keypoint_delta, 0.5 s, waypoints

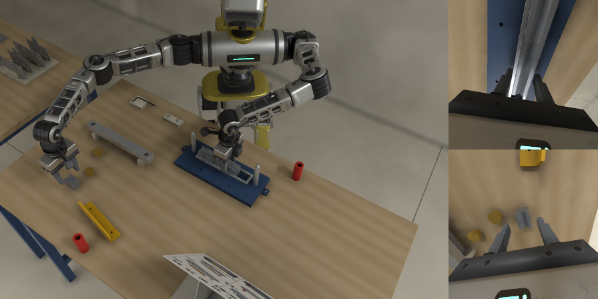R -504 1057 764, 0 100 0, -54 0 -84, 56. L 28 1068 822, 0 100 -1, 55 1 84, 44. Base. Camera 1119, 1 77 64, 100 -1 0

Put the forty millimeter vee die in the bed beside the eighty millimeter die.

R501516498501500500499500501 L500501500501499500501499500 B500500500
